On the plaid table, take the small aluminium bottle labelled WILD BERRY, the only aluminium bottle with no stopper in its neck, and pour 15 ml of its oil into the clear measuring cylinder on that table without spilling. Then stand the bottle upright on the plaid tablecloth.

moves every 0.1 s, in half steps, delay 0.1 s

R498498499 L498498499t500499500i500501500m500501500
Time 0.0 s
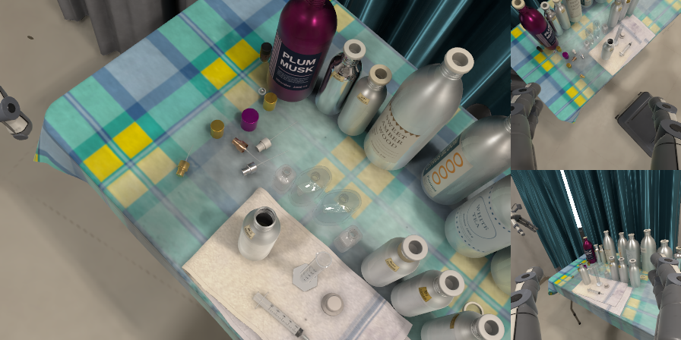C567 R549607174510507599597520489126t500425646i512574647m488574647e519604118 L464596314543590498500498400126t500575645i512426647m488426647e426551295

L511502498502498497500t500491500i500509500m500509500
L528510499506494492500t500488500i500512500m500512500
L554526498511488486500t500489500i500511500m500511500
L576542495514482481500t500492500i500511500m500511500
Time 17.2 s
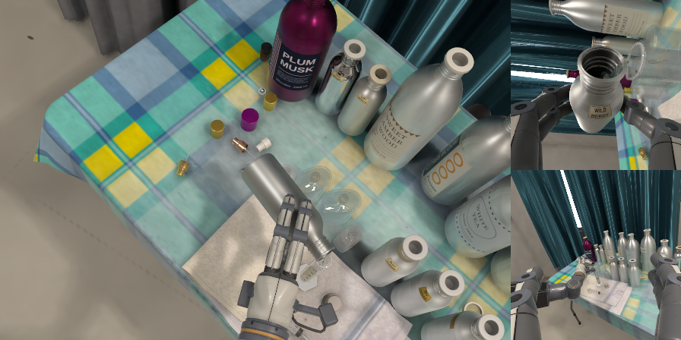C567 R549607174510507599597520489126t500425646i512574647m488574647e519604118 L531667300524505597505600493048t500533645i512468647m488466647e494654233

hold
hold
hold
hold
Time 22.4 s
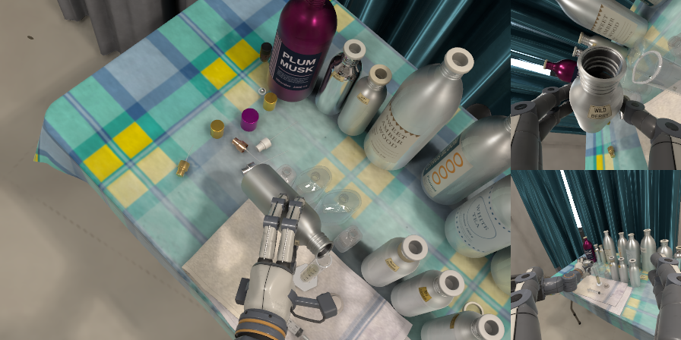C567 R549607174510507599597520489126t500425646i512574647m488574647e519604118 L531670300528526593525591467048t500533645i512468647m488466647e492647235

L494502505471502478500
L491498508471502478500
L489494512470500477500
L485488516470500477500
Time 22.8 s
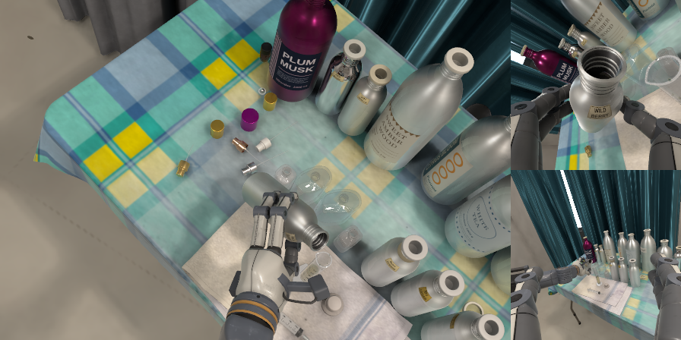C567 R549607174510507599597520489126t500425646i512574647m488574647e519604118 L530671301533540585538577449048t500533645i512468647m488466647e488640239

L484486518470500477500
L482482521471500478500
L482482521470500477500
L480482520470502477500
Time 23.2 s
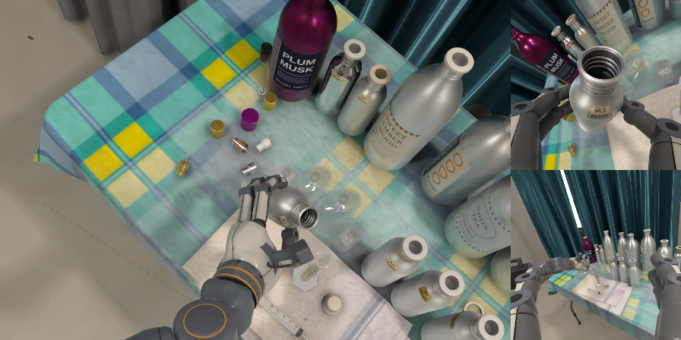C567 R549607174510507599597520489126t500425646i512574647m488574647e519604118 L528669304540552575549557434048t500533645i512468647m488466647e481632247

L477482520470502477500
L473482522471502478500
L468480523471502478500
L458478523470502477500
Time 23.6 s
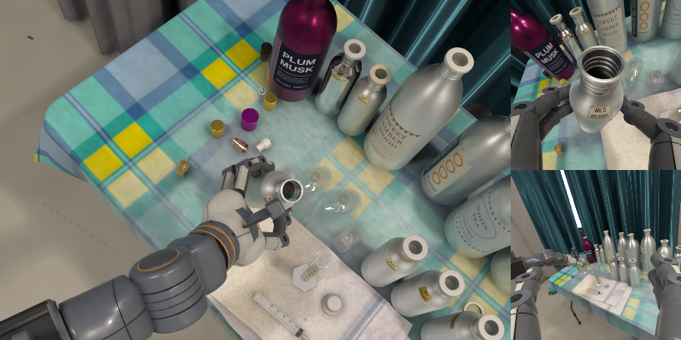C567 R549607174510507599597520489126t500425646i512574647m488574647e519604118 L523666309550560562556533424048t500533645i512468647m488466647e473626256

L446478522470504477500
L423478522471506478500
L409488521473508482500
L418524516481508486500
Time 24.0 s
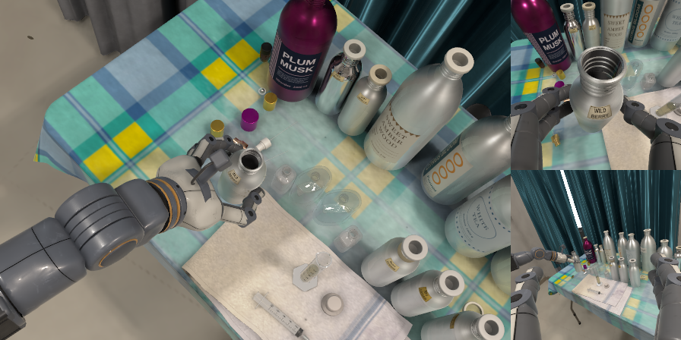C567 R549607174510507599597520489126t500425646i512574647m488574647e519604118 L511662313561563548557507418048t500533645i512468647m488466647e457620266

L442562511487506490500
L471580506494502495500
L490574503
L498558499
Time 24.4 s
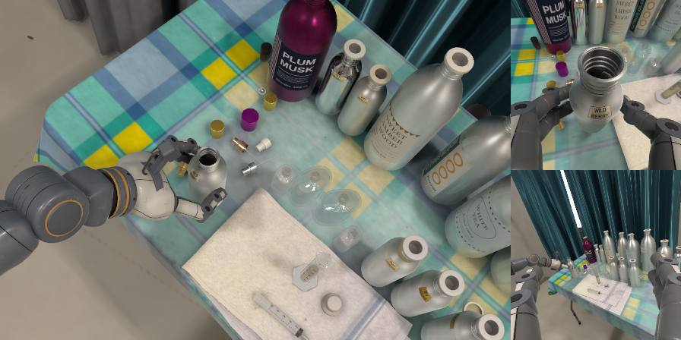C567 R549607174510507599597520489126t500425646i512574647m488574647e519604118 L501675315566563540554497416048t500533645i512468647m488466647e443628272

L498540499
L498520499
hold
hold
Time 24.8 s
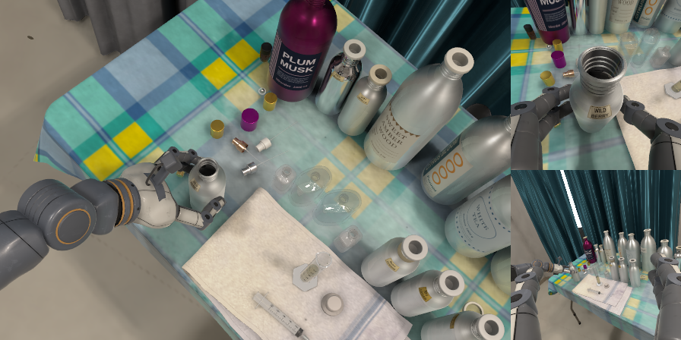C567 R549607174510507599597520489126t500425646i512574647m488574647e519604118 L501683316566563541554497416048t500533645i512468647m488466647e444636273

hold
hold
hold
L498496499
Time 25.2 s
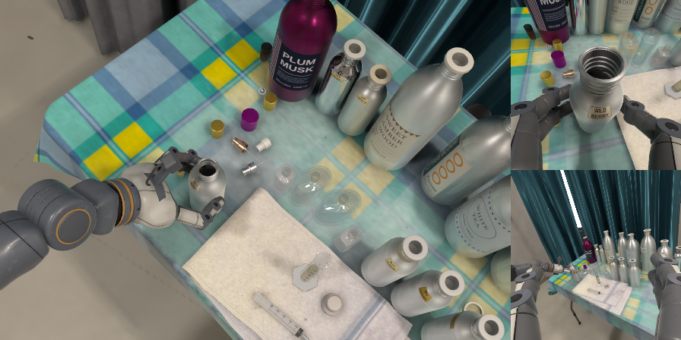C567 R549607174510507599597520489126t500425646i512574647m488574647e519604118 L501683316566563541554497416048t500533645i512468647m488466647e444636273

L498496499498500499500
hold
hold
hold
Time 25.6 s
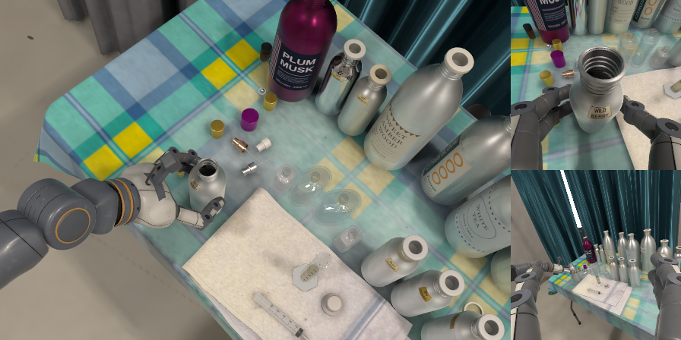C567 R549607174510507599597520489126t500425646i512574647m488574647e519604118 L501683315566563540554496416048t500533645i512468647m488466647e444636273

L498502499
L498506499
L498508499
L498510499
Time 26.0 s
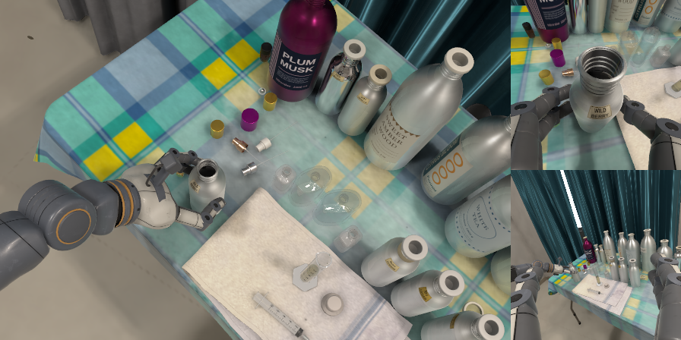C567 R549607174510507599597520489126t500425646i512574647m488574647e519604118 L501684315566563540554496416048t500533645i512468647m488466647e444637273

L498508499
L498496499
hold
hold
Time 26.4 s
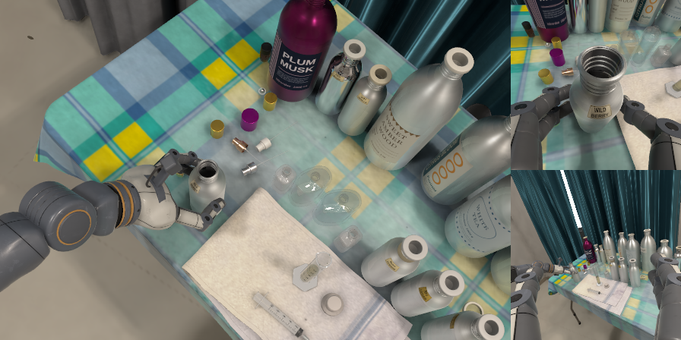C567 R549607174510507599597520489126t500425646i512574647m488574647e519604118 L501684315566563540554496416048t500532645i512468647m488466647e444638273

hold
hold
hold
L498498499t500480494i500516496m500516496
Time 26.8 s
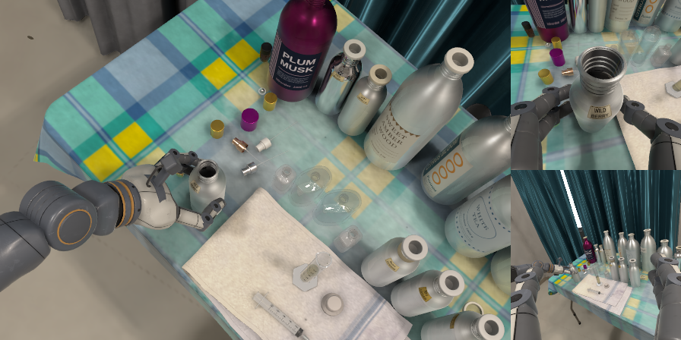C567 R549607174510507599597520489126t500425646i512574647m488574647e519604118 L501684315566563540554496416048t500532645i512468647m488466647e444638273

Lt500492498i500506499m500506499
Lt500501500i500499500m500499500
Lt500502500i500498500m500498500
Lt500503500i500497500m500497500
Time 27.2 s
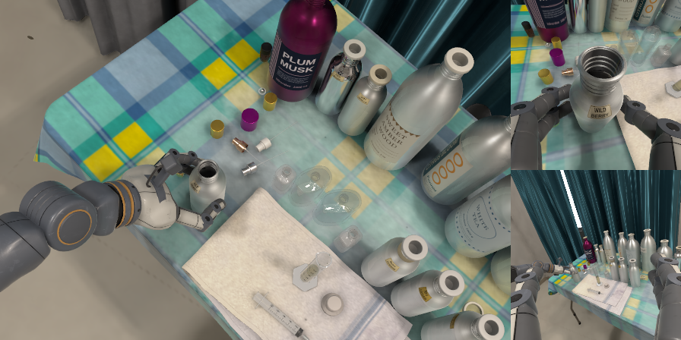C567 R549607174510507599597520489126t500425646i512574647m488574647e519604118 L501684315566563540554496416051t500534645i512467647m488465647e444638273

Lt500504500i500496500m500496500
Lt500511500i500488500m500490500
Lt500518500i500482500m500482500
Lt500516500i500484500m500485500
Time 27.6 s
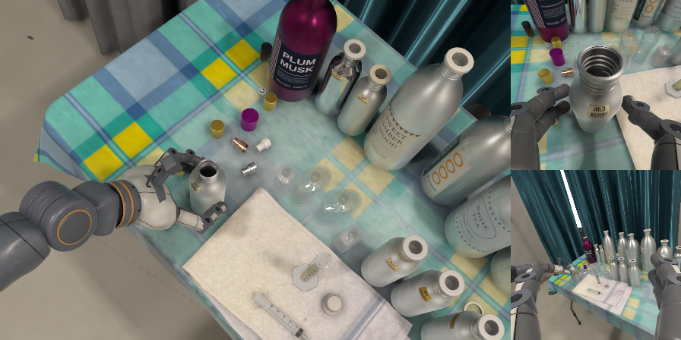C567 R549607174510507599597520489126t500425646i512574647m488574647e519604118 L501684315566563540554496416066t500542645i512459647m488458647e444638273

hold
hold
Lt500502500
hold
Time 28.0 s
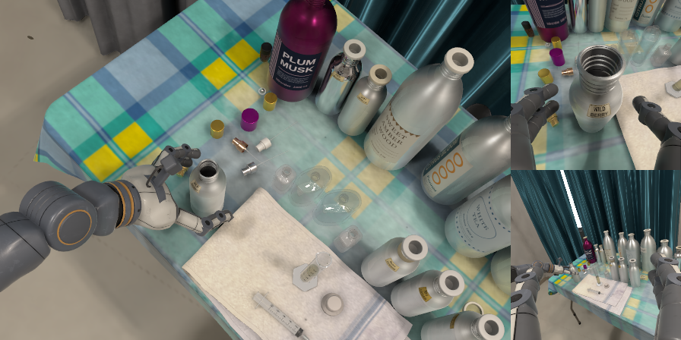C567 R549607174510507599597520489126t500425646i512574647m488574647e519604118 L501684315566563540554496416091t500554645i512447647m488446647e444638273

hold
hold
hold
L497496498
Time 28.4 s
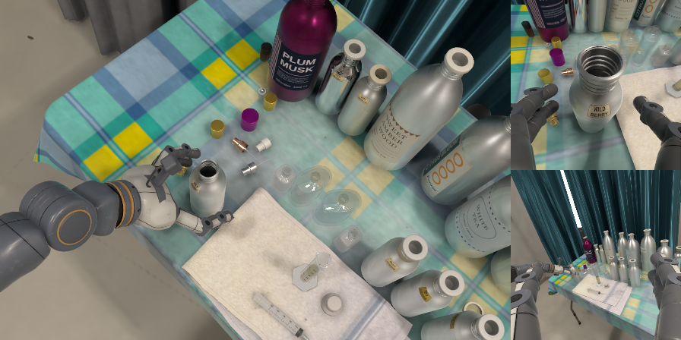C567 R549607174510507599597520489126t500425646i512574647m488574647e519604118 L501684315566563540554496416092t500555645i512446647m488446647e444638273

L486484492
L474468485
L460444477
L452422471
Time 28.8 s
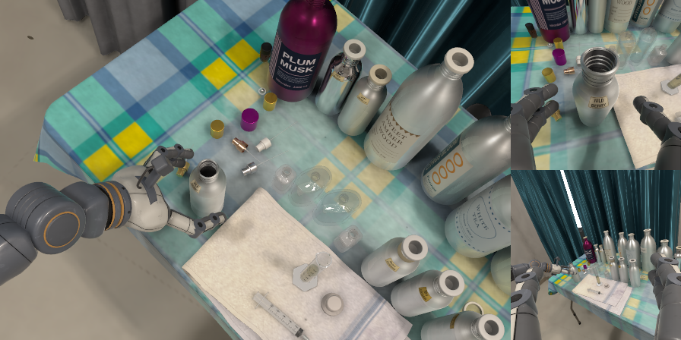C567 R549607174510507599597520489126t500425646i512574647m488574647e519604118 L497680313566563540554496416092t500555645i512446647m488446647e441635271

L454408471
L461404476
L470418483
L477438488
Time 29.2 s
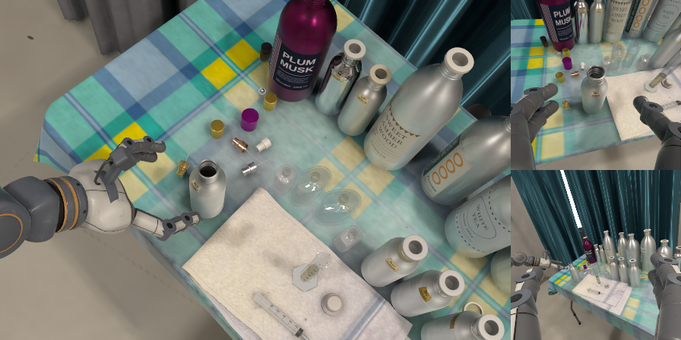C567 R549607174510507599597520489126t500425646i512574647m488574647e519604118 L489662308566563540554496416092t500555645i512446647m488446647e432621265

L488466493
L497486498
L500496500
hold
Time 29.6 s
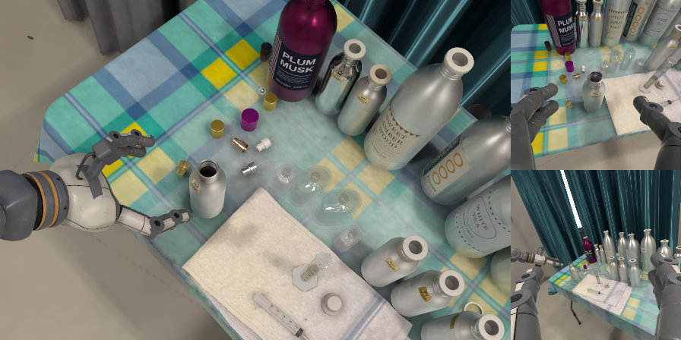C567 R549607174510507599597520489126t500425646i512574647m488574647e519604118 L487656307566563540554496416092t500555645i512446647m488446647e429614263

hold
hold
hold
hold
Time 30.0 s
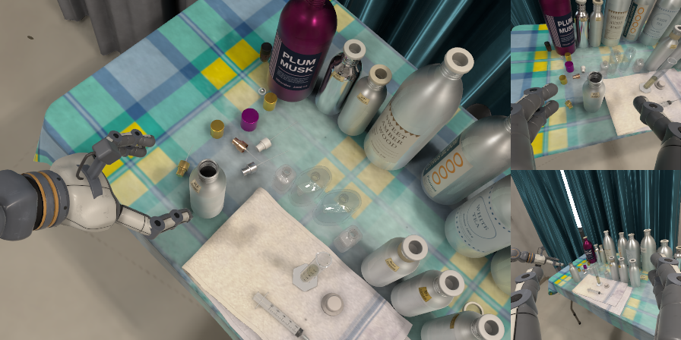C567 R549607174510507599597520489126t500425646i512574647m488574647e519604118 L487656307566563540554496416092t500555645i512446647m488446647e429614263

hold
hold
hold
hold
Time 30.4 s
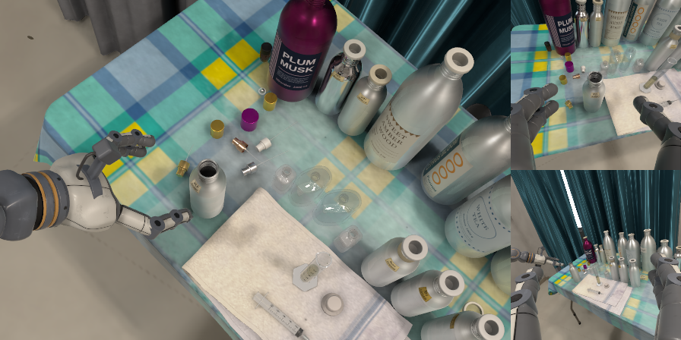C567 R549607174510507599597520489126t500425646i512574647m488574647e519604118 L487656307566563540554496416092t500555645i512446647m488446647e429614263

hold
hold
hold
hold
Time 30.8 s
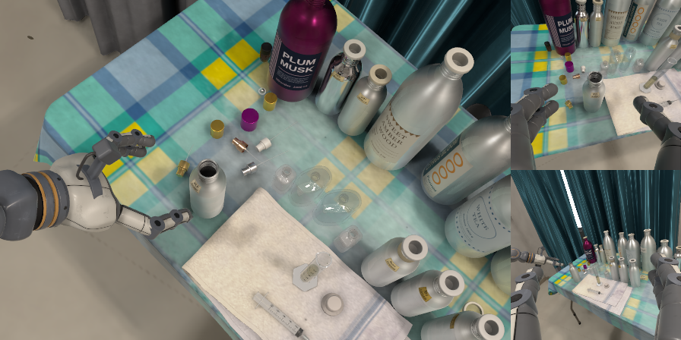C567 R549607174510507599597520489126t500425646i512574647m488574647e519604118 L487656307566563540554496416092t500555645i512446647m488446647e429614263

done
